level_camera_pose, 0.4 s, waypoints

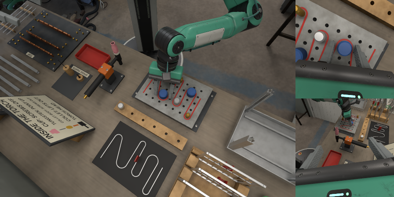R -388 324 436, 86 46 -22, -12 -22 -97, 110. L 7 596 275, -11 91 -39, -96 0 28, 46. Camera 1454, -8 92 39, 100 9 0
R403581359586546478488478403110 L502649319489591461404500528046

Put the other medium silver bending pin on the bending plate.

R403581359586546478488477403110 L495638317487591462405500531046
